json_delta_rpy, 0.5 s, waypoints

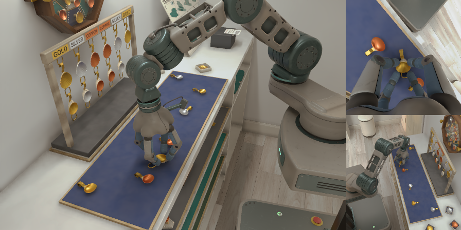R 505 148 39, -12 1 -99, 7 100 1, 34, tips 0 -26 157, 27 0 157, 0 26 157, -26 0 158. Base. Camera 287 772 631, 22 -79 -57, -97 -26 -2

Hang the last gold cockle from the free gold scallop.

{"arm": {"position": {"x": -0.3, "y": -0.2, "z": -2.4}, "grip": 0.15, "thumb": {"thumb_x": 0.0, "thumb_y": 4.9, "thumb_z": -1.3}, "index": {"index_x": -7.9, "index_y": 0.0, "index_z": -2.6}, "middle": {"middle_x": 0.0, "middle_y": -7.9, "middle_z": -2.6}, "ring": {"ring_x": 8.4, "ring_y": 0.0, "ring_z": -2.6}}}
